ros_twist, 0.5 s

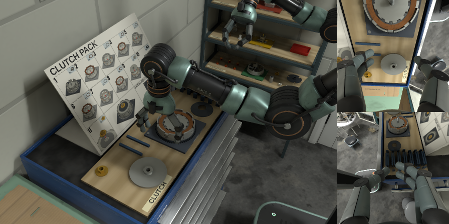R 490 -138 171, 9 70 -71, 99 -13 0, 12, tips 0 -15 145, 12 14 147, -12 14 146. L 575 303 105, 0 0 -100, -99 12 0, 89, tips 0 56 146, 12 -49 147, -12 -51 147. Base. Camera 302 886 757, 29 -69 -67, -92 -40 1

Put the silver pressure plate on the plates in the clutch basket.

right_twist: {linear: {x: 0.000, y: 0.001, z: 0.000}, angular: {x: 0.00, y: 0.00, z: 0.00}}
right_gripper: {position: 0.012}
right_thumb: {thumb_x: 0.000, thumb_y: 0.000, thumb_z: 0.000}
right_index: {index_x: 0.000, index_y: 0.000, index_z: 0.000}
right_middle: {middle_x: 0.000, middle_y: 0.000, middle_z: 0.000}
left_twist: {linear: {x: 0.009, y: 0.137, z: -0.095}, angular: {x: 0.00, y: 0.00, z: 0.00}}
left_gripper: {position: 0.052}
left_thumb: {thumb_x: 0.000, thumb_y: -0.027, thumb_z: -0.012}
left_index: {index_x: 0.000, index_y: 0.036, index_z: -0.031}
left_middle: {middle_x: 0.000, middle_y: 0.038, middle_z: -0.032}
cmd_vel: {linear: {x: 0.000, y: 0.000}, angular: {z: 0.000}}
